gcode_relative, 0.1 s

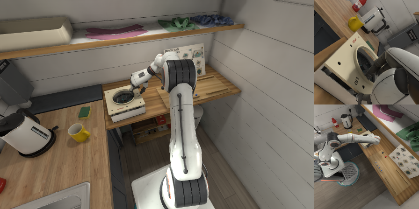R 714 -16 113, 25 15 -95, 1 99 16, 22, tips 22 37 176, 22 98 178, 9 64 89, -15 61 80, -31 59 72. Camera 16 124 725, 63 -27 -73, -40 -92 0

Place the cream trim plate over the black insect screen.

G91 G1 X-0.3 Y0.0 Z-0.5 A0.2 B0.2 C0.0 S6.9
